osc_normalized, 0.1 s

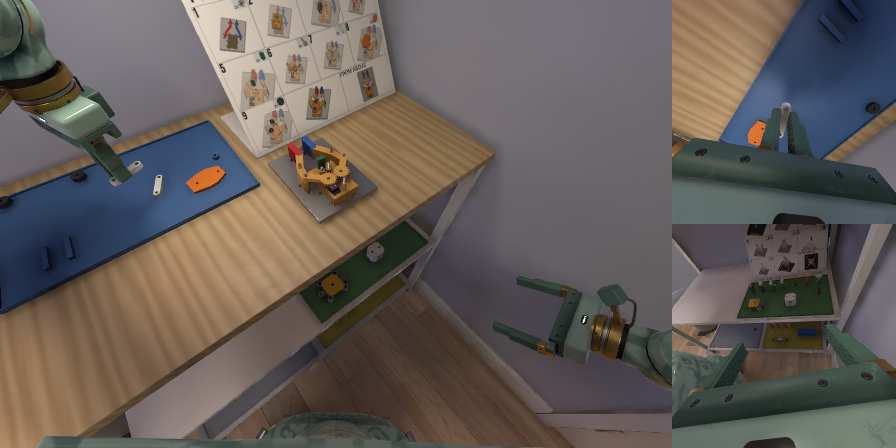R 381 -344 697, 55 65 -52, 77 -64 2, 110. L 504 352 925, 0 0 -100, 48 88 0, 12. Base. Camera 194 1 1235, 57 1 -82, 2 -100 0

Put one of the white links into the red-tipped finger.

[0.000, 0.000, 0.000, 0.000, 0.000, 0.000, -1.00, 0.030, -0.125, 0.008, 0.009, 0.000, -0.132, 1.00, 0.000, 0.000, 0.000]
